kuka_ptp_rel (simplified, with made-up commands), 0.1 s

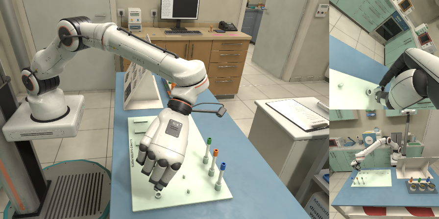R joints 38 45 59 -73 96 48, 504 -548 74, -27 3 -96, -34 -94 7, 2, tips 22 48 176, 23 81 178, 9 62 96, -14 57 85, -30 57 76. Torso joints 450. Base. Camera 440 -939 541, 15 84 -52, 99 -16 4

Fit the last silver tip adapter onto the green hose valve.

PTP_REL {A1 0.00, A2 0.04, A3 -0.16, A4 -0.04, A5 0.12, A6 -0.13}
GRIP(0.0)
SET_middle({middle_x 0.0, middle_y 0.0, middle_z -1.8})
SET_ring({ring_x 0.1, ring_y 0.3, ring_z -1.8})
SET_little({little_x -0.2, little_y 0.5, little_z -1.5})
